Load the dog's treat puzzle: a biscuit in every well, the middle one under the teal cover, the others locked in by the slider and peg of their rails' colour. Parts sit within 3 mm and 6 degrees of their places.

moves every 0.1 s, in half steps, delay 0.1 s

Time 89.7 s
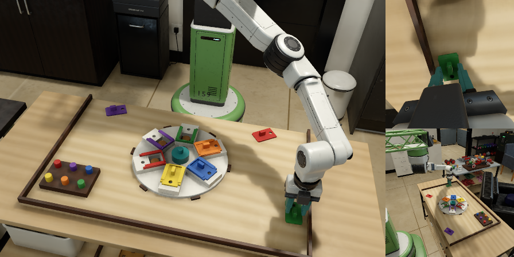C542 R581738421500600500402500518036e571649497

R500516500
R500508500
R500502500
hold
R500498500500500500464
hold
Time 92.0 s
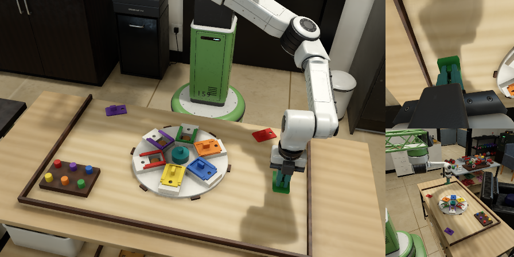C542 R569721437501600499402501519011e586643516

R415494606e522504559
R415496606e515508554
R415500606501502502500
R415502606
R415504606503502500500
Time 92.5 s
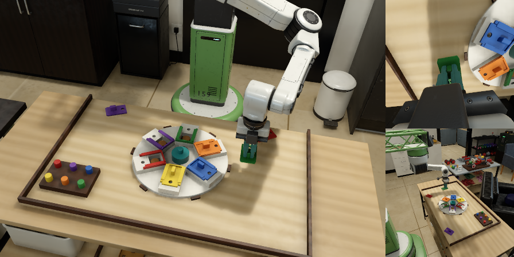C542 R547720464500600499402501520011e592645532

R417504604
R417506604
R417508604501502502500
R419508603
R419512603
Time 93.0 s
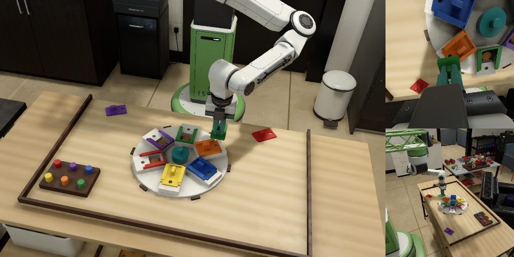C542 R525721492500600500402500522011e591652542

R420518602
R430528589
R445540569500502500500
R467542542
R485534517
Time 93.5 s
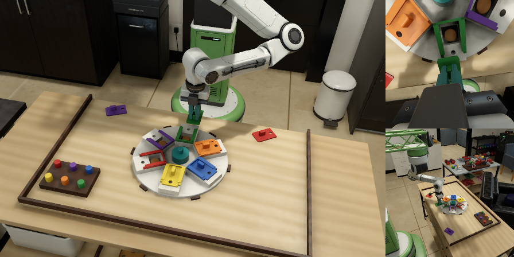C542 R506728516500600499403500522011e584663545

R498520504
R500508500
hold
hold
R499502493
